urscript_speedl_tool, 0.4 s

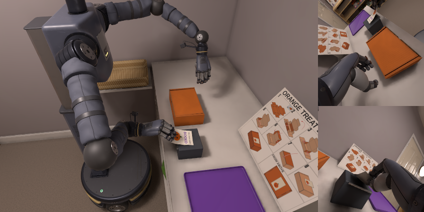R 39 685 572, 80 59 -9, 59 -80 -7, 0, tips 15 42 123, 21 53 125, 5 52 125, -12 48 120, -28 50 110. L 204 646 947, -1 98 17, -8 -17 98, 40, tips 15 -20 124, 21 -74 125, 4 -74 126, -12 -75 122, -27 -77 109. Base. Camera 1602, -2 67 74, 100 3 0

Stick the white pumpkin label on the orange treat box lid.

speedl(in_tool([-0.020, 0.037, -0.149, 0.00, 0.00, 0.00]), a=5) # right
rq_move(255) # right
set_thumb([0.000, 0.000, 0.000]) # right
set_index([0.000, 0.000, 0.000]) # right
set_middle([0.000, 0.000, 0.000]) # right
set_ring([0.000, 0.000, 0.000]) # right
set_little([0.000, 0.000, 0.000]) # right
speedl(in_tool([0.000, 0.000, 0.000, 0.00, 0.00, 0.00]), a=5) # left
rq_move(149) # left
set_thumb([0.000, 0.000, 0.000]) # left
set_index([0.000, 0.000, 0.000]) # left
set_middle([0.000, 0.000, 0.000]) # left
set_ring([0.000, 0.000, 0.000]) # left
set_little([0.000, 0.000, 0.000]) # left
set_base([0.000, 0.000, 0.000])
